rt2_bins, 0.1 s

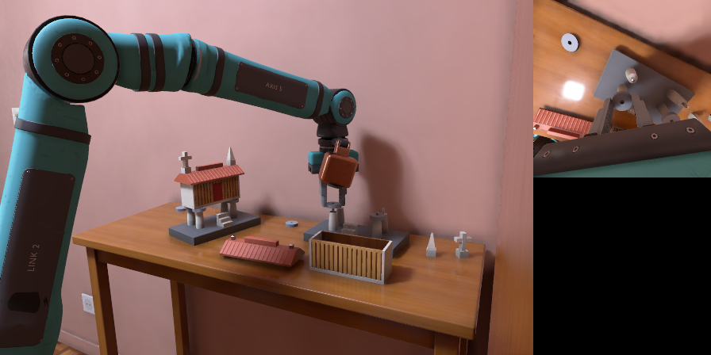R 676 355 95, 0 0 -100, 100 0 0, 33. Camera 448 -567 349, 7 98 -20, 100 -8 -4

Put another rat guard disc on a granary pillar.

0 128 128 125 128 128 128 190
